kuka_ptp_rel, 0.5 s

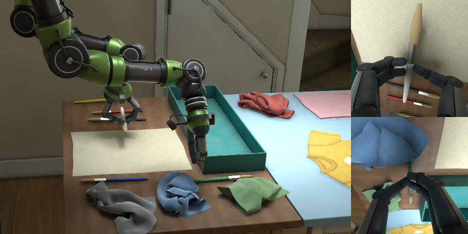R joints -9 9 73 -40 -84 -79, 529 -219 79, 7 1 -100, -9 100 0, 0, tips 0 -6 144, 12 3 146, -12 3 146. L joints -20 -8 89 10 -109 21, 354 111 51, 18 0 -98, -98 0 -18, 11, tips 0 14 129, 12 -14 131, -12 -13 130. Torso joints 767. Base. Camera 193 -1543 788, 18 90 -39, 98 -18 4

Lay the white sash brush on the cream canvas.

L: PTP_REL {A1 -14.70, A2 2.06, A3 -4.90, A4 8.78, A5 3.22, A6 14.51}
L: GRIP(0.0)
